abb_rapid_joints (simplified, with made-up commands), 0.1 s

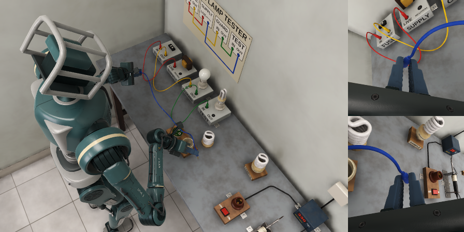R joints 13 39 -45 131 -18 -102 18, 414 -256 162, 67 -44 -60, 17 -70 70, 11. L joints -12 20 -14 136 -19 -77 -19, 414 265 162, 76 26 -59, -32 -64 -70, 11. Torso joints 481. Base. Camera -36 -734 1459, 31 44 -84, 86 -51 4
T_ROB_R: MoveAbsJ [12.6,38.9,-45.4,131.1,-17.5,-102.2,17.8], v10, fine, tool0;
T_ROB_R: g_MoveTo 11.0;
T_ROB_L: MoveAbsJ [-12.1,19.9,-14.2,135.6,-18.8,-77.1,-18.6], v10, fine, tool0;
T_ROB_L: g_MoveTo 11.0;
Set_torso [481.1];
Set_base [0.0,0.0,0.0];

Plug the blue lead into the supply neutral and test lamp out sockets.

T_ROB_R: MoveAbsJ [11.3,36.8,-42.4,131.3,-17.6,-99.9,23.6], v150, fine, tool0;
T_ROB_R: g_MoveTo 0.0;
T_ROB_L: MoveAbsJ [-11.8,18.1,-10.8,135.9,-13.8,-74.9,-15.3], v150, fine, tool0;
T_ROB_L: g_MoveTo 0.0;
Set_base [0.0,-0.1,0.0];
